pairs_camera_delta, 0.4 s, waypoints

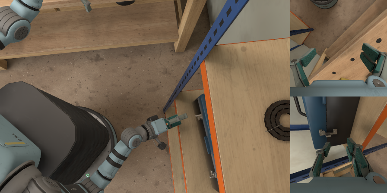R 141 91 990, 83 -26 50, -41 34 85, 48. L -262 -366 916, 0 18 98, -78 -62 11, 120. Camera 1108, 0 -17 -98

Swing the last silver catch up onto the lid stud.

R: position x=-43 y=+23 z=-32 rotation rx=+0.1 ry=+0.2 rz=-0.2 grip=+71 | L: position x=+0 y=+0 z=+0 rotation rx=+0.1 ry=+0.1 rz=+0.0
